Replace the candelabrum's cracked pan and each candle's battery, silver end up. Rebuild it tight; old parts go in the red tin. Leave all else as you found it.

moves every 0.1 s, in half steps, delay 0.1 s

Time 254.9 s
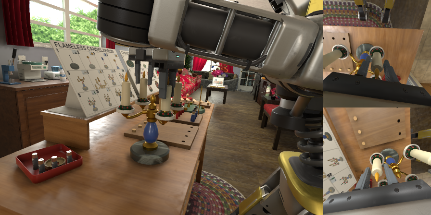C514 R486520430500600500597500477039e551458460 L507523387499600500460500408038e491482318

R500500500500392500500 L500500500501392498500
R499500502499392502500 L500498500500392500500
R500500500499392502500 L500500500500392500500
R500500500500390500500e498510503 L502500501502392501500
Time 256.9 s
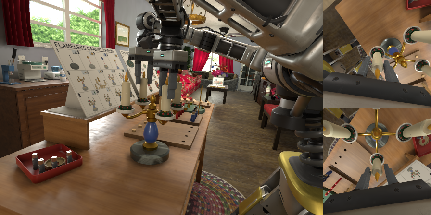C514 R486520430500600500429500430039e548474466 L507523387499600500443500582038e498460316

R500500500500428500500 L500500500500428500500
hold
R500500500500496500500 L500500500500496500500
R500500500500500500462 L500500500500500500462
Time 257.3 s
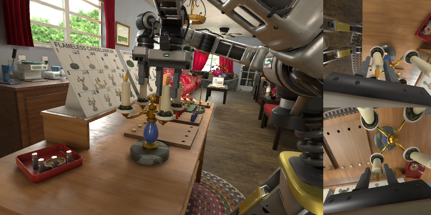C514 R486520430500600500474500404039e548476466 L507523387500600500410500543038e500457317

hold
hold
hold
R500500500500502500500 L500502500500504500500
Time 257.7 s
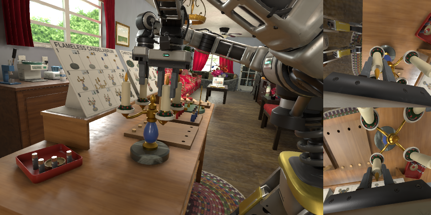C514 R486520430500600500474500403027e548475466 L507523387500600500409500542027e500457317

R500500500500538500500e503490499 L500502500500538500500
R500500500500582500500 L500502500500580500500
R500500500500602500500 L501502498500604500500
R500500500500608500500 L501502498500610500500
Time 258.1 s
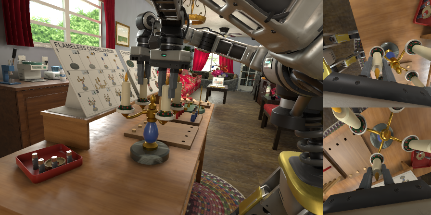C514 R486520430500600500438500422027e548474466 L507523387500600500433500575027e498459316

R500500500500610500500 L501502498500608500500
R500500500500608500500 L501502498498608499500e493518500
R500500500500608500500e504486498 L501500498498610499500
R500500500500610500500 L501502498500610500500
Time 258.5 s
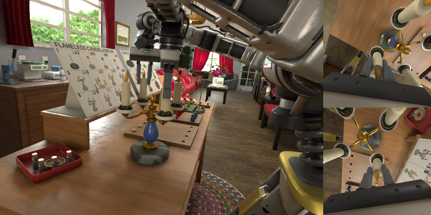C514 R486520430500600500400500493027e548472466 L507523388500600500510500599027e496464316

R500500500500610500500 L501502498500608500500
R500500500500608500500 L501500498498608499500
R500500500500608500500 L501500498498610499500
R500500500500608500500e503484495 L501500498500608500500
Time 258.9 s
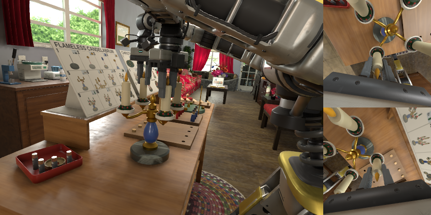C514 R486520430500600500421500561027e549470465 L507523388500600500574500567027e494469316

R500500500500608500500 L501502498499608502500
R500500500500610500500 L501500498497610501500
R500500500500610500500 L499500497497610501500e496514502
R500500500500608500500 L499500497499608502500
